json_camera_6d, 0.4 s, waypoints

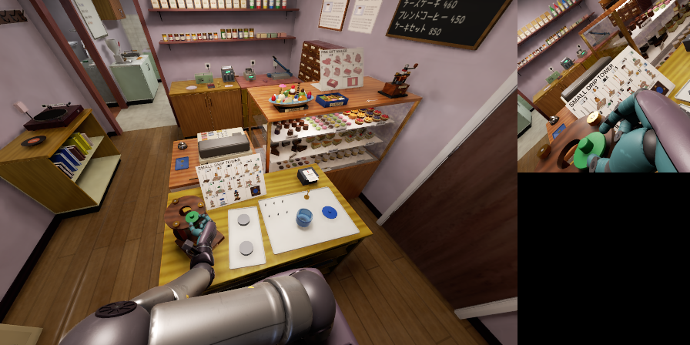R -261 200 719, -73 -23 64, 63 -57 52, 16, tips 15 25 124, 15 70 126, 6 43 74, -10 40 66, -21 39 59. Base. Camera 978, 0 -72 -70
{"arm": {"position": [-0.261, 0.200, 0.719], "rotation": [-0.250, -0.788, -0.562, 0.634, -0.572, 0.520], "gripper": 0.016, "thumb": [0.015, 0.025, 0.124], "index": [0.015, 0.070, 0.126], "middle": [0.006, 0.043, 0.074], "ring": [-0.010, 0.040, 0.066], "little": [-0.021, 0.039, 0.059]}, "base": [0.000, 0.000, 0.000]}

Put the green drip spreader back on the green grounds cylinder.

{"arm": {"position": [-0.284, 0.186, 0.738], "rotation": [-0.230, -0.793, -0.563, 0.640, -0.560, 0.526], "gripper": 0.016, "thumb": [0.015, 0.025, 0.124], "index": [0.015, 0.069, 0.126], "middle": [0.006, 0.044, 0.075], "ring": [-0.010, 0.041, 0.066], "little": [-0.021, 0.039, 0.060]}, "base": [0.000, 0.000, 0.000]}
